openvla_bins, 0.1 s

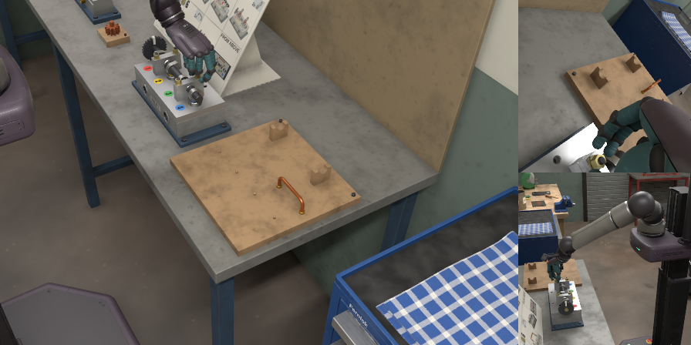R -145 -238 1491, -4 72 69, 84 40 -36, 20, tips 14 29 124, 24 64 125, 6 64 126, -10 40 66, -21 39 60. Base. Camera 971, 3 -73 -69

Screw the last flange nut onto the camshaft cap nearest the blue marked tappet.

128 128 127 129 127 125 53 128 128 128 128 128 128 128 128 128 128 128 128 128 128 128 128 128 128
